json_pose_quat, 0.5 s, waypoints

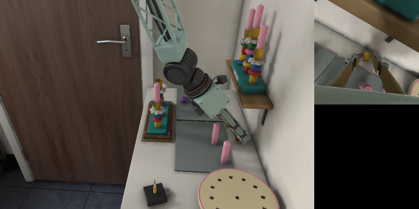R 939 449 37, 64 7 -77, 32 -93 17, 47. Base. Camera 711 -254 599, -7 84 -54, 100 8 -1
{"arm": {"position": [0.939, 0.449, 0.037], "rotation": [0.027, 0.922, 0.182, 0.340], "gripper": 0.047}, "base": [0.000, 0.000, 0.000]}

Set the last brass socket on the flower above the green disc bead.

{"arm": {"position": [0.938, 0.451, 0.042], "rotation": [0.025, 0.923, 0.176, 0.341], "gripper": 0.020}, "base": [0.000, 0.000, -0.001]}
